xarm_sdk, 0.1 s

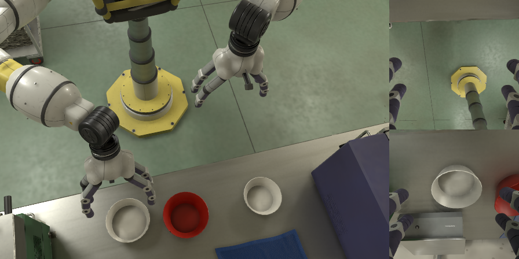R 939 -294 163, 39 -4 -92, 11 99 0, 178, tips 29 -102 234, 29 102 234, -29 102 234, -29 -102 234. L 727 165 331, 0 0 -100, -11 -99 0, 202, tips 29 117 235, 29 -117 235, -29 -117 235, -29 117 235. Camera 1262 -216 1331, -38 19 -90, 32 94 7
right.set_servo_cartesian([939.1, -294.0, 163.5, -179.9, 23.0, 173.9])
right.set_gripper_position(752)
right.move_thumb(29.5, -102.1, 234.5)
right.move_index(29.5, 102.0, 234.3)
right.move_middle(-29.5, 102.0, 234.3)
right.move_ring(-29.5, -102.0, 234.3)
left.set_servo_cartesian([726.9, 164.8, 330.9, -179.9, 0.0, -6.2])
left.set_gripper_position(850)
left.move_thumb(29.5, 116.8, 234.6)
left.move_index(29.5, -116.7, 234.6)
left.move_middle(-29.5, -116.7, 234.6)
left.move_ring(-29.5, 116.8, 234.5)

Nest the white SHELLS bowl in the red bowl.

right.set_servo_cartesian([983.2, -293.5, 135.0, -180.0, 26.8, 173.8])
right.move_thumb(29.5, -102.3, 234.4)
right.move_index(29.5, 102.2, 235.0)
right.move_middle(-29.5, 102.2, 235.0)
right.move_ring(-29.5, -102.2, 235.0)
left.set_servo_cartesian([727.3, 164.8, 330.7, -180.1, 0.0, -6.2])
